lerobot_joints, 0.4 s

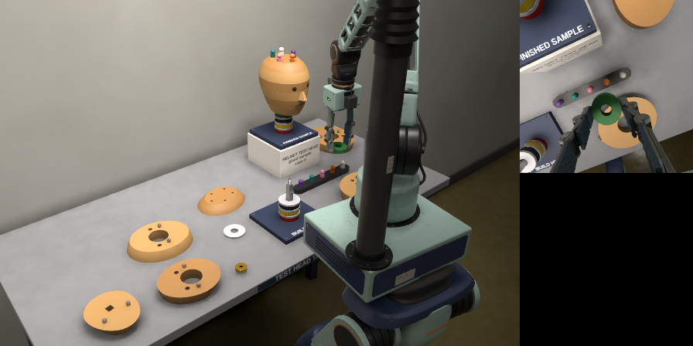R joints 39 29 17 111 -13 41 -15, 445 -194 138, 1 -1 -100, 0 -100 1, 50. Torso joints 341. Base. Camera -661 691 851, 76 -42 -50, -49 -87 -1
{"j1.pos": 39.2, "j2.pos": 28.8, "j3.pos": 17.3, "j4.pos": 111.1, "j5.pos": -12.7, "j6.pos": 41.1, "j7.pos": -14.6, "grip.pos": 36, "t1.pos": 341.4, "forward.pos": 0.0, "left.pos": 0.0, "turn_left.pos": 0.0}

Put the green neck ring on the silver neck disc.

{"j1.pos": 32.9, "j2.pos": 15.3, "j3.pos": 21.2, "j4.pos": 123.7, "j5.pos": -7.8, "j6.pos": 42.2, "j7.pos": -6.7, "grip.pos": 32, "t1.pos": 341.3, "forward.pos": 0.0, "left.pos": 0.0, "turn_left.pos": 0.0}
